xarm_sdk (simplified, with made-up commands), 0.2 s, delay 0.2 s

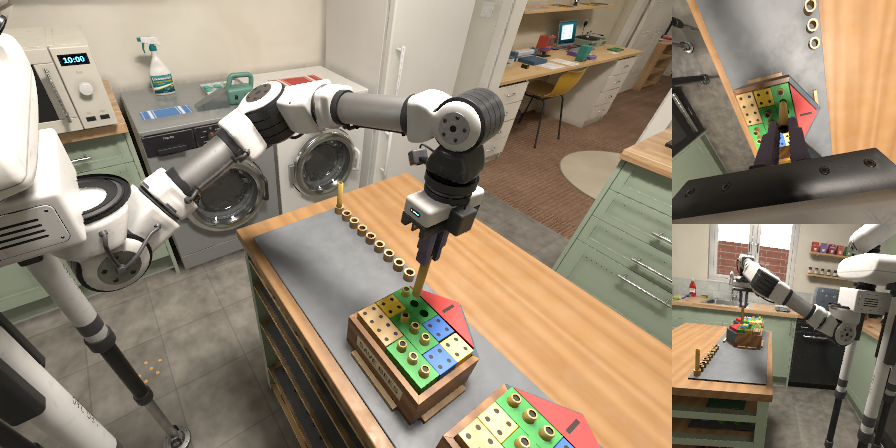R 670 -297 226, 0 0 -100, 100 -1 0, 14. Base. Camera 316 -536 606, 45 63 -63, 83 -55 4
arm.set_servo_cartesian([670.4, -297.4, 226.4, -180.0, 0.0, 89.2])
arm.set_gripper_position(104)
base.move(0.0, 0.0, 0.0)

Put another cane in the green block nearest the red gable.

arm.set_servo_cartesian([669.9, -299.2, 209.0, -180.0, 0.2, 89.2])
arm.set_gripper_position(58)
base.move(0.0, 0.1, 0.0)
